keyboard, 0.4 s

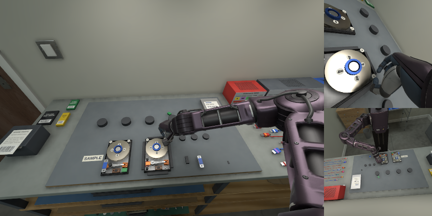R 15 495 342, 2 100 -1, -56 2 83, 8, tips 15 24 90, 16 51 92, 6 38 53, -9 36 47, -18 35 43. Base. Camera 1371, 0 68 73, 100 0 0

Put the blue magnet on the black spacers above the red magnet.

> d44 r17 s29 q20 z2 middle 0 0 8 ring 0 -1 7 little 0 -1 4
